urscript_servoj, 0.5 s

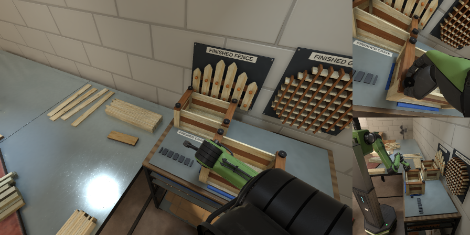R joints -19 36 128 -102 92, 324 -364 1042, 5 7 -100, 23 -97 -6, 23, tips 14 25 125, 25 64 125, 5 62 124, -11 44 56. Torso joints 931. Base. Head -35 47. Camera 115 -46 1686, 56 -39 -73, -58 -82 0
servoj([-0.3309, 0.6254, 2.2354, -1.7858, 1.6113])
rq_move(194)
set_thumb([0.014, 0.025, 0.125])
set_index([0.025, 0.064, 0.125])
set_middle([0.005, 0.062, 0.124])
set_ring([-0.011, 0.044, 0.056])
set_torso([0.931])
set_base([0.000, 0.000, 0.0000])
set_head([-0.6135, 0.8189])

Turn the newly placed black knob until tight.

servoj([-0.3948, 0.6681, 2.2595, -1.6557, 1.4824])
rq_move(138)
set_thumb([0.014, 0.016, 0.124])
set_index([0.024, 0.075, 0.125])
set_middle([0.006, 0.076, 0.125])
set_ring([-0.011, 0.042, 0.060])
set_base([0.000, 0.000, -0.0003])
